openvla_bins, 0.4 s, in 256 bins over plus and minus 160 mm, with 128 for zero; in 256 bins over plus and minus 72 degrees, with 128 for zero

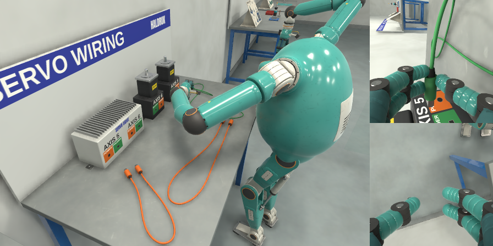R 610 -443 1529, -1 82 57, -66 42 -62, 27, tips 0 -22 145, 12 21 147, -12 21 147. L 29 -188 1333, 26 -24 93, -11 95 28, 8, tips 0 13 144, 12 -10 146, -12 -13 146. Base. Camera 699, 0 -82 -57

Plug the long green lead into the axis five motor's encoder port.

128 128 128 128 128 128 53 128 128 128 128 128 128 128 128 128 101 142 151 133 134 130 0 128 128 128 128 128 128 128 128 128 128 128 128
